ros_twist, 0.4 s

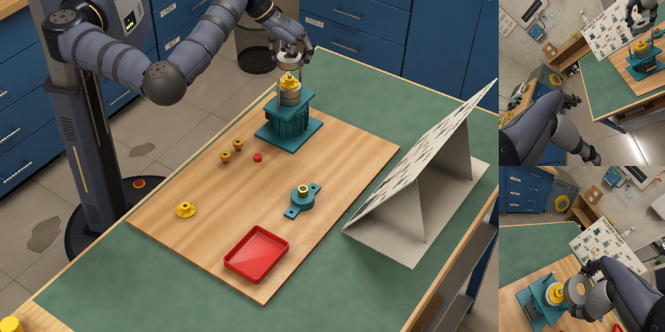R 565 -46 268, 0 0 -100, 100 9 0, 53, tips 15 12 124, 24 80 125, 6 80 125, -10 41 58, -21 41 52. L 392 329 331, 0 0 -100, -99 17 0, 96, tips 15 12 123, 21 -106 124, 4 -106 125, -13 -107 122, -28 -104 102. Base. Camera 908 -1399 1261, -23 68 -70, 96 29 -3

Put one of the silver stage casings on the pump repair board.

right_twist: {linear: {x: 0.021, y: -0.203, z: -0.012}, angular: {x: 0.00, y: 0.00, z: 0.00}}
right_gripper: {position: 0.038}
right_thumb: {thumb_x: 0.000, thumb_y: 0.000, thumb_z: 0.000}
right_index: {index_x: 0.000, index_y: 0.000, index_z: 0.000}
right_middle: {middle_x: 0.000, middle_y: 0.000, middle_z: 0.000}
right_ring: {ring_x: -0.002, ring_y: 0.006, ring_z: -0.005}
right_little: {little_x: 0.000, little_y: 0.000, little_z: 0.000}
left_twist: {linear: {x: 0.000, y: 0.000, z: 0.000}, angular: {x: 0.00, y: 0.00, z: 0.00}}
left_gripper: {position: 0.096}
left_thumb: {thumb_x: 0.000, thumb_y: 0.000, thumb_z: 0.000}
left_index: {index_x: 0.000, index_y: 0.000, index_z: 0.000}
left_middle: {middle_x: 0.000, middle_y: 0.000, middle_z: 0.000}
left_ring: {ring_x: 0.000, ring_y: 0.000, ring_z: 0.000}
left_little: {little_x: 0.000, little_y: 0.000, little_z: 0.000}
cmd_vel: {linear: {x: 0.000, y: 0.000}, angular: {z: 0.000}}
